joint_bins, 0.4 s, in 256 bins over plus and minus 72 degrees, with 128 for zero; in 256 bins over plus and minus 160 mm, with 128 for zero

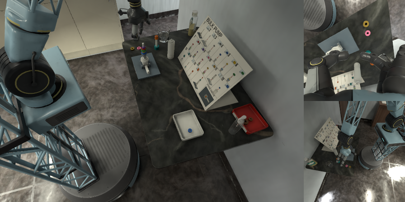R joints -6 36 24 114 -24 36 2, 599 250 901, -1 -1 -100, 72 69 -1, 29, tips 0 -27 158, 30 125 157, 0 25 160, -30 125 157. Torso joints 511. Camera 202 -561 1551, 27 48 -83, 84 -54 -4

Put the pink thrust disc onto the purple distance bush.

116 145 122 117 122 123 138 48 128 128 128 128 128 128 128 128 128 128 128 128 129
